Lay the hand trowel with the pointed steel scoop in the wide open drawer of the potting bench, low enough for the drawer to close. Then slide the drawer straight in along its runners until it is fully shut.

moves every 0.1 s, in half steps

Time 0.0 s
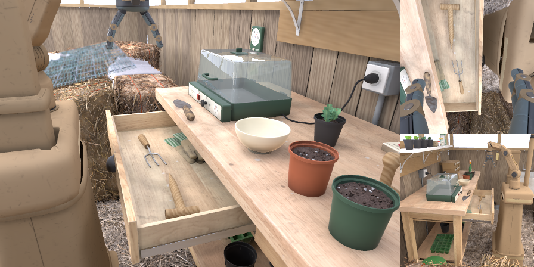C522 R454517438500600500406500466106t500437622i510562623m490562623e405480447

R500500502
R504506510498490500500t500506500i500494500m500494500
R508516524498472500500t500512500i500489500m500489500
R514528538496454498500t500511500i500489500m500489500
R520538550494438498500t500510499i500490499m500490499
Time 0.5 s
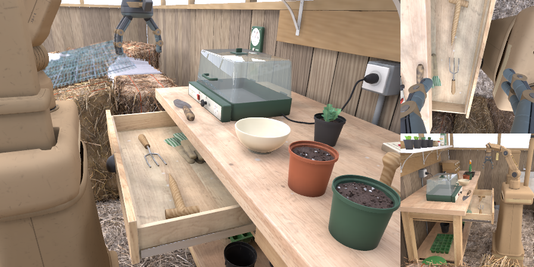C522 R456521442500600498415499448091t500447623i510552624m490552624e405480449

R525544558494426498500t500507499i500490499m500490499
R527548562494420496500t500506500i500489500m500489500
R527550562494418496500t500505500i500488500m500488500
R527548564494418496500t500506500i500495500m500495500
R527548564494418496500t500507500i500495500m500495500
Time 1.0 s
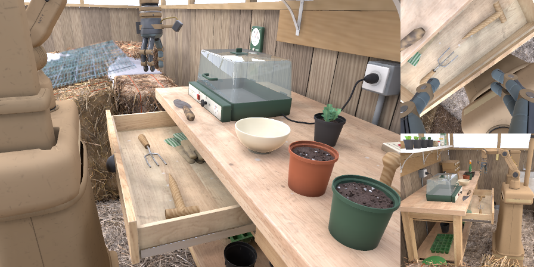C522 R464535460506600493480495402066t500457622i510538623m490538623e407481456

R527548562492418496500t500508500i500496500m500496500
R527548562494418496500t500501500
R527548562494418496500t500513499i500486499m500486499
R527548562494418496500t500501500i500499500m500499500
R527548562494418498500t500502500
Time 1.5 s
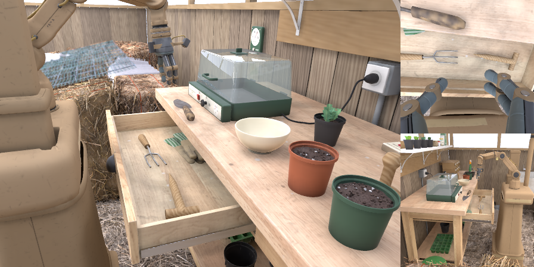C522 R470548475513599494548488413047t500467622i510529623m490529623e412486463

R529548560494418498500
R529550560494418496500
R527548562494418496500
R527548562494416496500
R527546558494420496500
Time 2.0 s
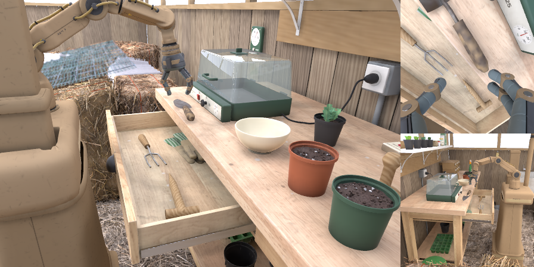C522 R478562494518598500597482481054t500465622i510534623m490534623e420496471

R524544554494428496500
R520536546496440498500
R516524532498456498500
R508514518498474498500
hold
